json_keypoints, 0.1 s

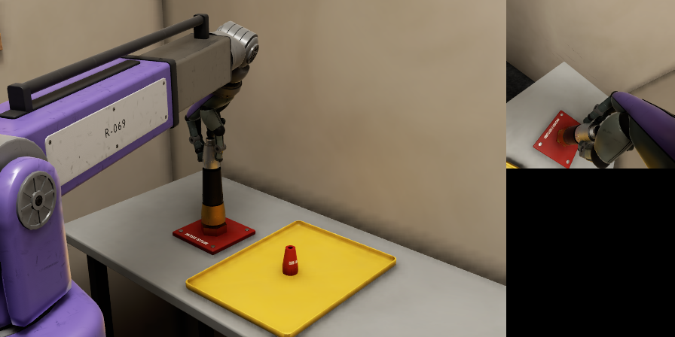R 601 393 975, 2 -23 -97, -11 97 -23, 26, tips 14 24 122, 24 64 123, 5 66 123, -8 28 67, -17 30 58. Base. Camera -110 -682 1483, 56 73 -39, 79 -61 -1
{"arm": {"points": [599.1, 419.7, 1091.9, 603.7, 370.1, 980.3, 598.7, 414.9, 969.8], "thumb": [13.5, 23.7, 121.9], "index": [23.6, 64.5, 123.0], "middle": [5.4, 65.5, 122.8], "ring": [-8.0, 28.0, 67.4], "little": [-16.7, 30.1, 58.4]}, "base": [0.0, 0.0, 0.000]}

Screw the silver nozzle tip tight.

{"arm": {"points": [613.7, 415.4, 1091.8, 596.0, 377.5, 978.2, 608.6, 405.5, 971.3], "thumb": [16.4, 41.9, 116.8], "index": [21.8, 53.2, 120.2], "middle": [5.4, 56.2, 119.5], "ring": [-8.1, 28.3, 64.8], "little": [-16.6, 31.0, 57.5]}, "base": [0.1, -0.1, 0.000]}
